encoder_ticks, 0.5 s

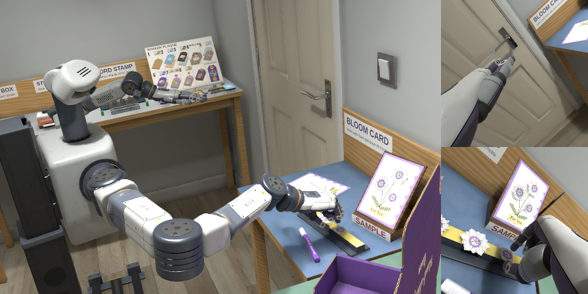R joints 96 85 -103 115 35 -46 66, 572 -446 55, 37 -8 -93, 91 -20 37, 9, tips 15 29 124, 15 64 125, 7 44 74, -10 40 66, -21 39 59. L joints 139 90 -116 128 89 -52 18, 477 302 194, 31 -14 -94, -85 40 -34, 29, tips 55 -104 74, 27 -143 97, 4 -153 102, -17 -145 97, -40 -123 85. Torso joints 552. Base. Camera -103 -1329 757, 37 85 -38, 88 -45 -13
3144,3021,875,3353,2452,1526,2803,9,15,29,124,15,64,125,7,44,74,-10,40,66,-21,39,59,3624,3070,726,3500,3056,1451,2249,29,55,-104,74,27,-143,97,4,-153,102,-17,-145,97,-40,-123,85,552,0,0,2048

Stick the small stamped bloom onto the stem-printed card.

3115,2993,865,3327,2407,1544,2848,10,15,29,124,15,64,125,6,44,74,-10,40,66,-21,39,59,3624,3070,726,3499,3056,1451,2249,29,55,-105,74,27,-143,97,4,-154,102,-18,-144,97,-40,-123,85,552,0,0,2048
